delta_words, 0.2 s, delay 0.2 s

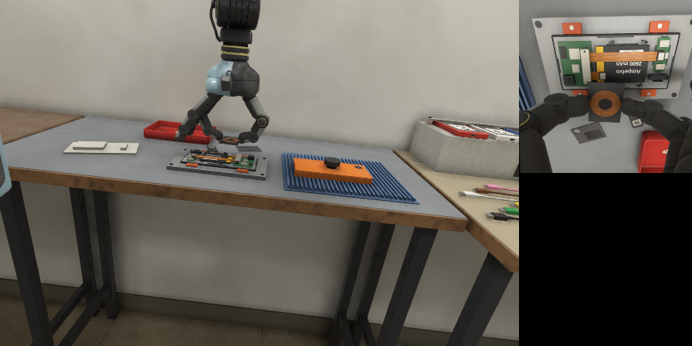R -48 203 695, 1 100 0, -99 1 13, 36, tips 0 -31 158, 30 111 167, 0 28 160, -30 111 167. Camera 254, 4 37 93, 100 -10 0

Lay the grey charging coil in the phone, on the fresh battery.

R left 33 down 6 near 40 ccw 4 tipleft 1 close 3t500501500i500500500m500498499r500500500
